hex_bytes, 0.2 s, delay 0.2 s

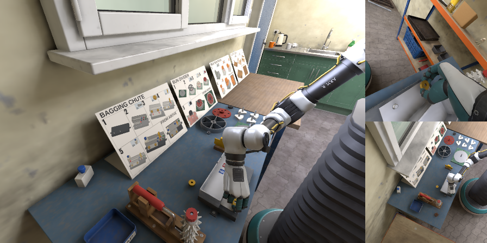R 201 537 324, 0 100 1, -1 1 -100, 18, tips 15 33 123, 25 65 125, 6 66 125, -10 40 61, -21 39 55. Base. Camera 586, 2 55 83, 100 -4 0

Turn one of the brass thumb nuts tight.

8028067FE80B801CCAF517EC78284280684381C80583A81D8018067EF7FC7FF7EF800800800
